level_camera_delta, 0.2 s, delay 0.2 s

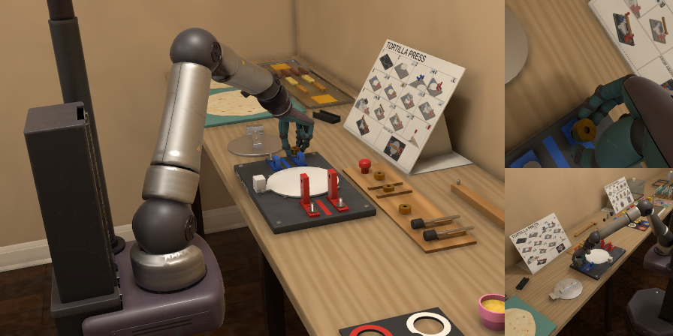R 72 632 1625, -1 100 -2, 74 2 68, 30, tips 15 25 124, 24 69 125, 6 69 125, -9 40 62, -21 39 56. Base. Camera 682, -3 39 92, 100 7 0

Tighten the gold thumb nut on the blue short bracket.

R501497501502461500478t501510499i499495499m500493499r499501504l500500503 B500500500
